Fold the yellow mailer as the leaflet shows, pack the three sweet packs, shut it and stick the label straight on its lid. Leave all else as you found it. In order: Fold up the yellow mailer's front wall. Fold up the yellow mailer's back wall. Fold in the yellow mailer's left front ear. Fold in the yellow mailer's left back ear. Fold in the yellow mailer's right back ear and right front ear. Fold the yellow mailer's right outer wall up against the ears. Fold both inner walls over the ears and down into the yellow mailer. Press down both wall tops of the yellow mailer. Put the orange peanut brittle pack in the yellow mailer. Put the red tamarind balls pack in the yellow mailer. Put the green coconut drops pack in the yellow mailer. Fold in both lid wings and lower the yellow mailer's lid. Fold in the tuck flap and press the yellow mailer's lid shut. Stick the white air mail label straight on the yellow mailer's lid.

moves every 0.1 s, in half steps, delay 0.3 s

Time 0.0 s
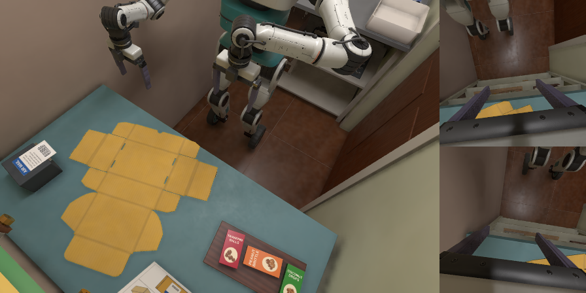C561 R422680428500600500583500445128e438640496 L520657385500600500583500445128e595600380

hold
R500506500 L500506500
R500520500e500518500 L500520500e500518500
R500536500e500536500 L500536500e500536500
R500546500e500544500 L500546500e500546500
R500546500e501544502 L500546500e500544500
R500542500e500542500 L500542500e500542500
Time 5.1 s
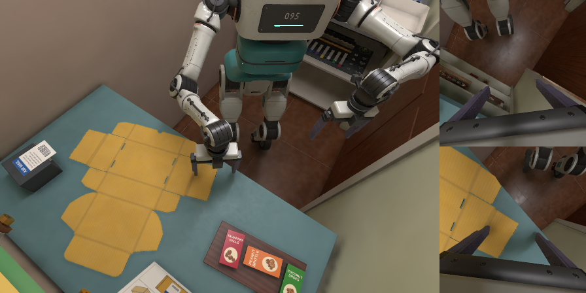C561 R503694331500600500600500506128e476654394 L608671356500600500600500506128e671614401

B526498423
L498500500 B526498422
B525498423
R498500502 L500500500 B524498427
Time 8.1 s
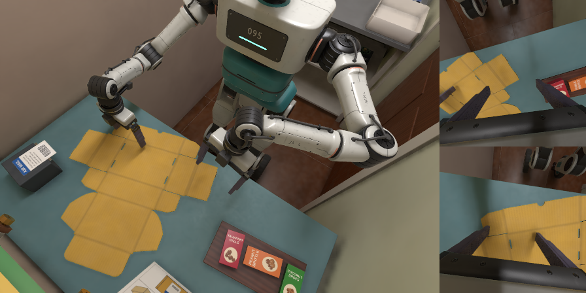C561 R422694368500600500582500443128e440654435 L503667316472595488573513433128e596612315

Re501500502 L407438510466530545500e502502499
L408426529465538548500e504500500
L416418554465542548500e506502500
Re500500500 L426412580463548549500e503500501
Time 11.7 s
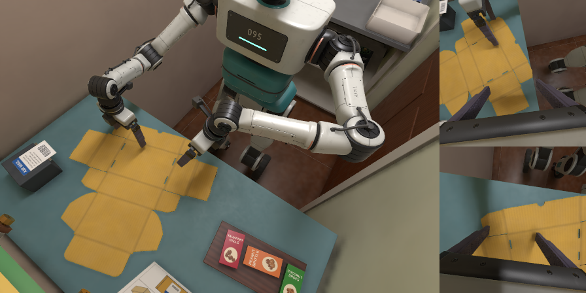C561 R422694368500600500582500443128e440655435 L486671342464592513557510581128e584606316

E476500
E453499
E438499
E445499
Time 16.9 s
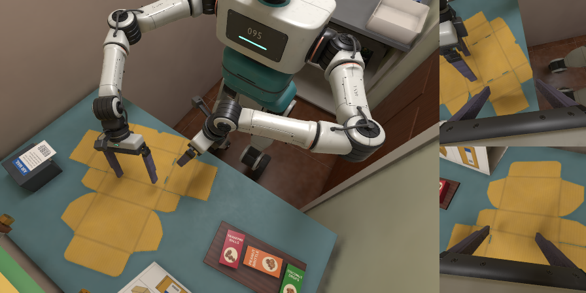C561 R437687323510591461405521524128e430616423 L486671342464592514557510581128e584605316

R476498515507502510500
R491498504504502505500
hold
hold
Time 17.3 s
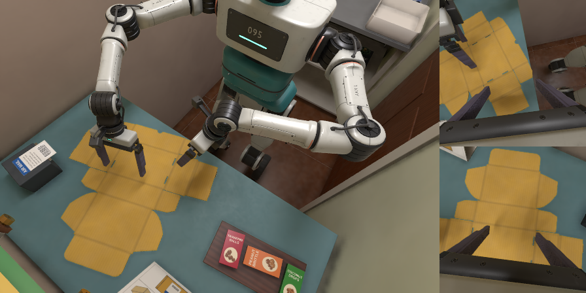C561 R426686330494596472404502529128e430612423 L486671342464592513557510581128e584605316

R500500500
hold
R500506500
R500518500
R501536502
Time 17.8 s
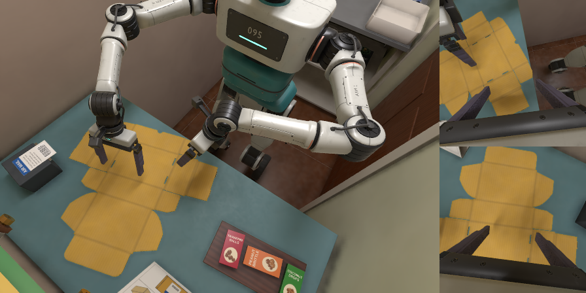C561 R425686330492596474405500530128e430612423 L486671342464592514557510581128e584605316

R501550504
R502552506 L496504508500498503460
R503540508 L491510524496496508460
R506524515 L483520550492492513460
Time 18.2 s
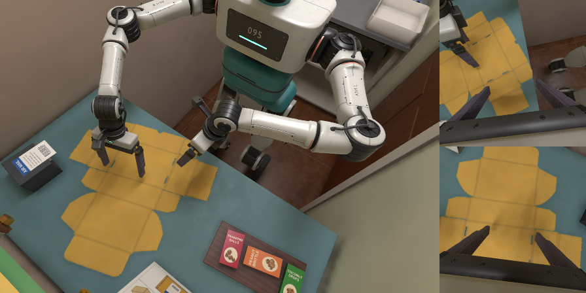C561 R425691331492596474405500530128e431614423 L486671342464592514557510581128e584605316

R511510522 L475530579490488520500e475522504
R522512536 L469538596486486525460
R533512550 L467536600485484526475
R538512561 L469532601485484526500
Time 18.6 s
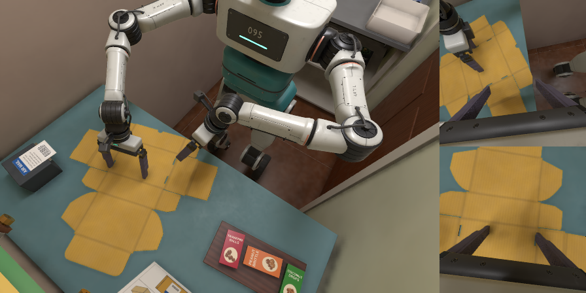C561 R426697333491596473405500530128e430617424 L484674349457590508552518584115e583606316

R541512564 L472532599482484526500
R532520553 L475524584485484524500
R516530535 L480514560489488518500
R507536522 L488510534493494510500
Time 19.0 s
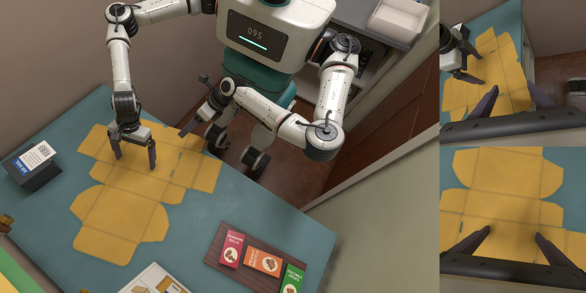C561 R432697342491596472405500530128e426617432 L477683372440580492537537585080e569615320

R504538519 L494506512
hold
hold
hold
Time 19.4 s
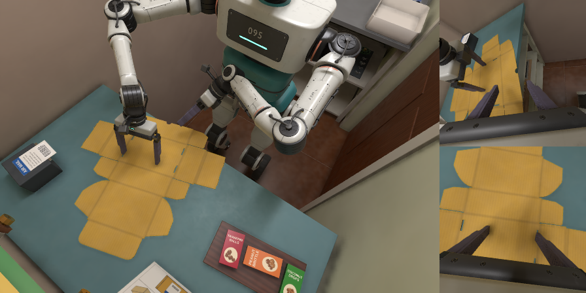C561 R435697346491595470405500530128e424617437 L474686384432571481526547584080e554626330

hold
hold
hold
L496502498
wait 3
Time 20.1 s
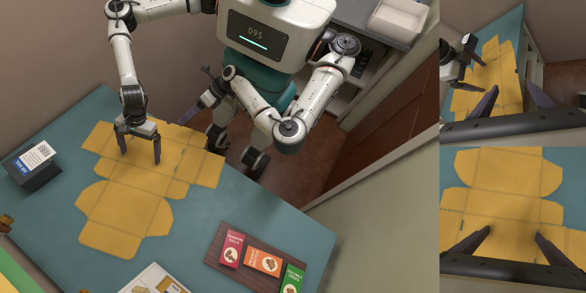C561 R435697346491595470405500530128e424617437 L474686384433571481526547584080e554627330

L494508492
L488518481
L486532471
L486542465
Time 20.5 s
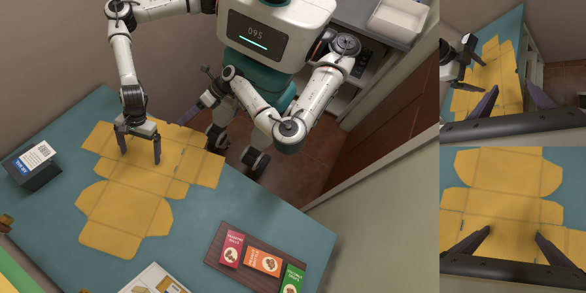C561 R435697346491595470405500530128e424617437 L474686384433571481527547584080e554627330

L486534465504500499500
L490516470509500498466
L490486477515500496500e522470479
L491462474520500493500e524452475
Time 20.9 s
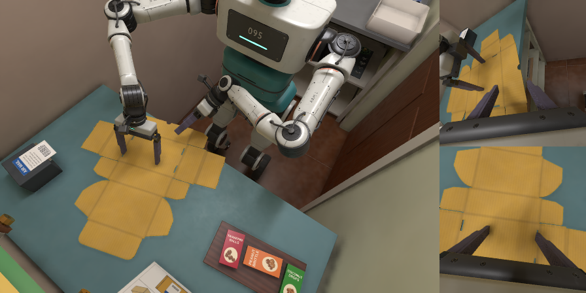C561 R435697346491595470405500530128e424617437 L471693377433572481526547584080e557629329

L485446456517498492500
L475444441512496496500
L474458432498496501500
L475472426486498505500
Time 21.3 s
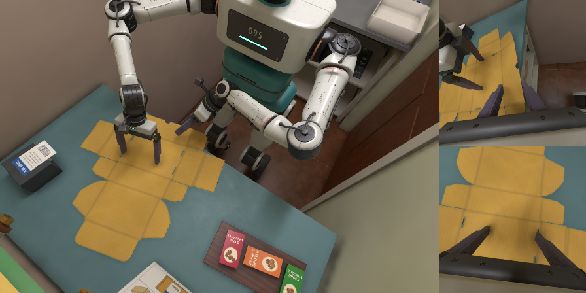C561 R435697347491595470405500530128e424617438 L470689374436576492530534589046e562624325

L475494421482498506500
L475516421484498505500
L480536433487498502500e504508499
L485548446
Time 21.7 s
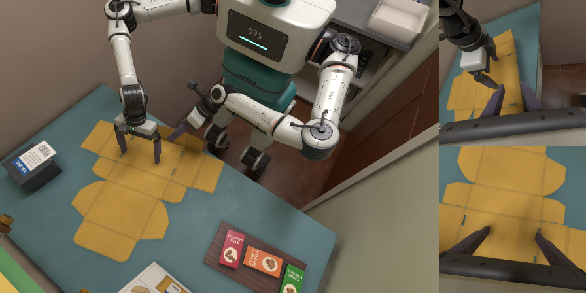C561 R435697347491595471405500530128e424617438 L466681361435575491528536589046e567617321

L489544466
L494536479
hold
L496528485498498497500
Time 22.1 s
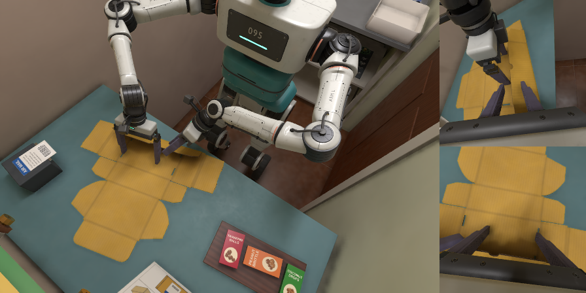C561 R435697347491595471405500530128e424617437 L462686349433573486527542587046e569618321

L498516491502498496500
L501500502508498494500
L507482520518498491500
L513470540527498490476
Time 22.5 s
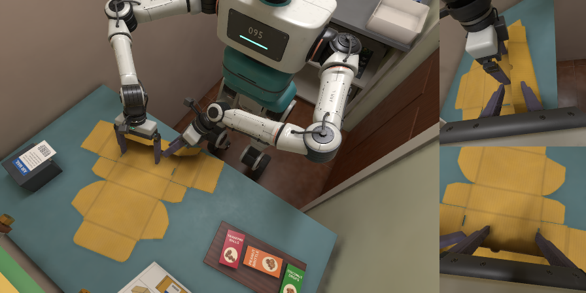C561 R435697347490595470405500530128e424617438 L462687349433573487528541587045e569619321

L515482554533500488500
L515504556536500485500
L510530547529500486500
L506548535520500490500e488520507
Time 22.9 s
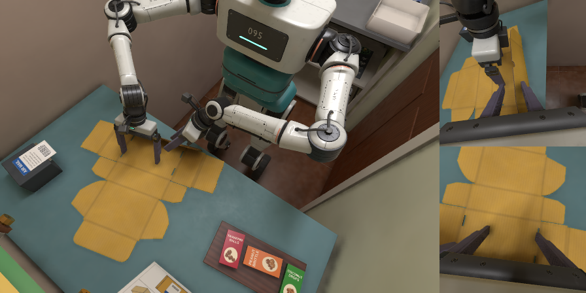C561 R435697347491595471405500530128e424617438 L464683355438578499529524593046e570616320

L503546520512500493500
L500532513508500494478
L499518506
hold
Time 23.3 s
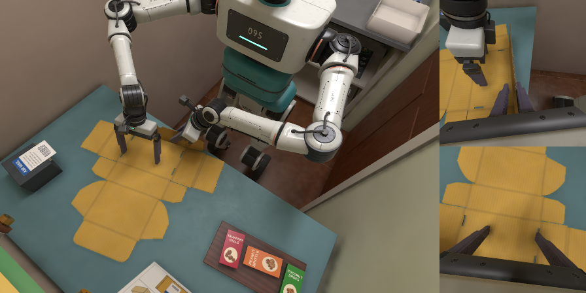C561 R435697347491595471405500530128e424617437 L467690364445582514530503595022e569618321

hold
hold
hold
R497520500
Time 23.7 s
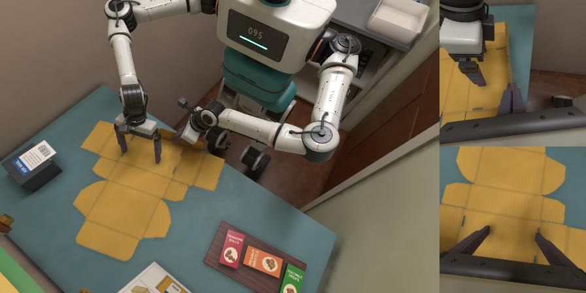C561 R435697347491595471404500529128e424617438 L466691364446582515530503595003e568619321

R489500488506500498472 L503512510
R469470476502496493500 L503500510
R450444473496492488500 L506490505503502498500
R437444502493498480500 L521486492502518499500
R427460540492504473500 L534490479502532499500
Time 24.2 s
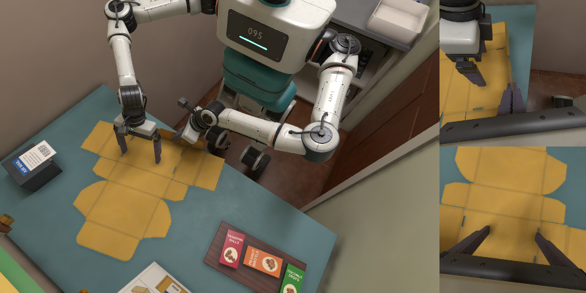C561 R435697347492596474404500529128e425616436 L466691365446583515530502595002e568619321

R428472564490508470500 L538488471503538498500
R437476575487508470500 L536474468508540494500
R457484580482508466500 L531454464512540489500
R477494575477506462500 L523438468516536485500
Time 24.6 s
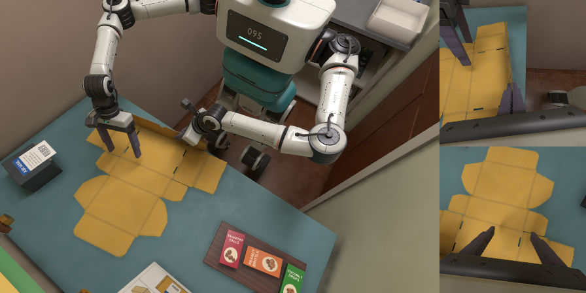C561 R421687347506595470405515527100e423615442 L471689363449583524542500591002e573618319

R484506545473494460500 L510432480518522484500
R482514513470480460500 L497434490516508485500
R486516498473478468500 L492448493513502488500
R492512496478482477500 L494464495511500492500
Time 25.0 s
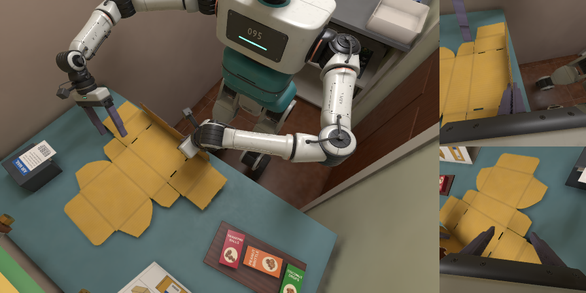C561 R411683364528586457414543529100e420618463 L477679355465583544566488574002e575617318

R504506492485490486500 L499478498506500495500
R517504482491496494500
R534502469492496499500
R552502456490494500500e502506496 L500502500
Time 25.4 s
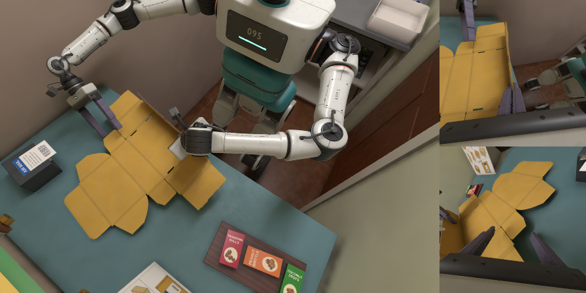C561 R408685366554565447426567506100e422627456 L476667354474580554567474570002e569613320

R560500447487494500500e502508493
R564498445486494498480e506512491
R555504456481488504500 L499508506500502503500
R537510472474482515500 L502524506496504505500
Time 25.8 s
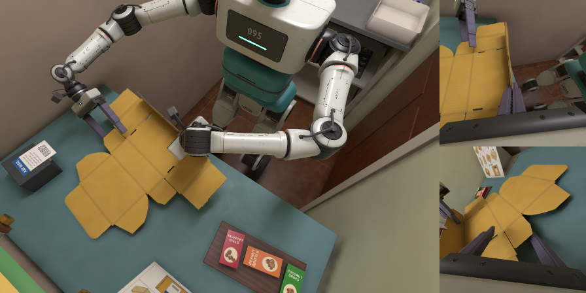C561 R415686359558559445428569498100e423629453 L477666354475580555566473570002e568613320

R517516492468474524500 L506548508490502510500
R503520508464468532470 L507568510484502515500
R500522513460466537500 L508578511483504518500
R501524514460464537500 L506576511482502519500
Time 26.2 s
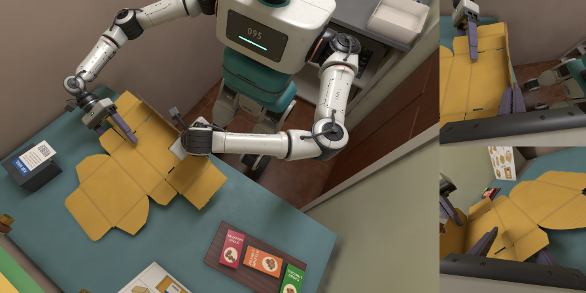C561 R426687350561554442425564481080e424633452 L477669354473580553566475571002e570614320

R501528514460464540500 L503558510486502518500
R498528514461466542500 L502538506491504512500
R500522513468472534500 L501520504496504505500
R505516514480482523460 L501508504500504503500
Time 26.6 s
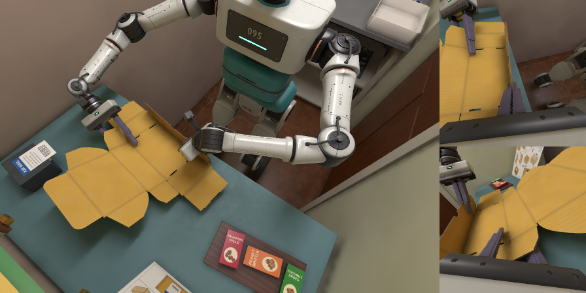C561 R426691352562552441422534448051e425636452 L479685356464583542568493573002e577620318

R506512511491490514460
R505510506496496508460
R502506503
R505506504500498503460
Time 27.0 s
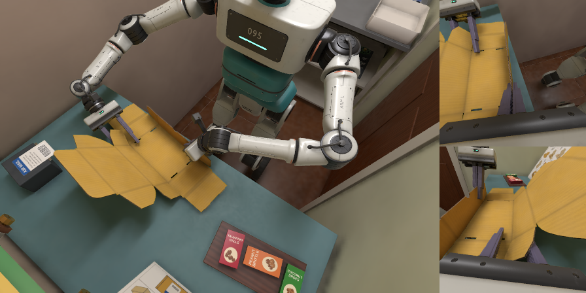C561 R426694355562552441430503429051e426639454 L479691356458582538568500573002e580622318

hold
hold
R504502499
hold
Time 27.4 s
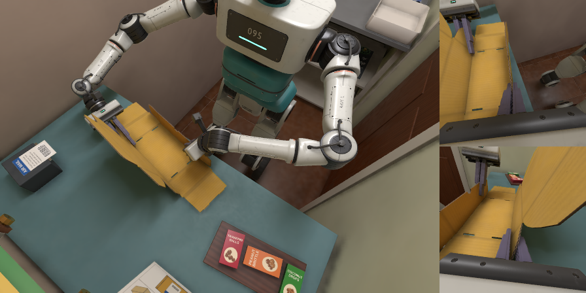C561 R426695356561552441431500428011e426639455 L480691357459582540569499572002e580623318

hold
hold
hold
L500504500499502498540
